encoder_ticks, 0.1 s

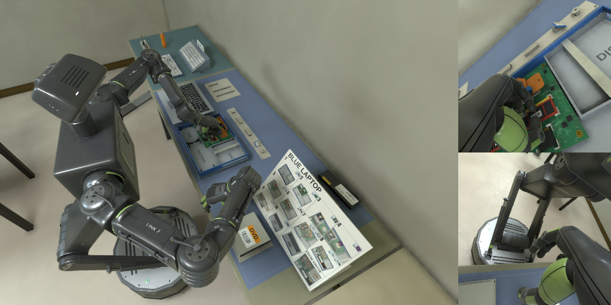R joints 98 52 -107 102 128 -90 -110, 352 -223 896, 0 0 -100, -91 41 0, 56, tips 15 11 124, 24 82 126, 6 83 125, -10 40 66, -22 39 60. L joints 95 53 -118 126 -141 69 -82, 443 201 830, 0 -1 -100, -99 -15 0, 1, tips 18 -35 106, 19 -58 107, 6 -43 74, -10 -40 67, -22 -39 60. Torso joints 367. Base. Camera 275 -644 1737, 18 61 -77, 95 -31 -2
3167,2635,827,3210,3506,1019,798,56,15,11,124,24,82,126,6,83,125,-10,40,66,-22,39,60,3130,2647,707,3482,438,2833,1117,1,18,-35,106,19,-58,107,6,-43,74,-10,-40,67,-22,-39,60,367,0,0,2048

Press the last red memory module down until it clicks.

3170,2633,829,3205,3511,1013,798,56,15,11,124,24,83,126,6,83,126,-10,40,65,-22,39,60,3132,2634,681,3470,426,2817,1132,1,18,-36,106,19,-59,108,7,-43,74,-10,-40,66,-21,-39,60,363,0,0,2048
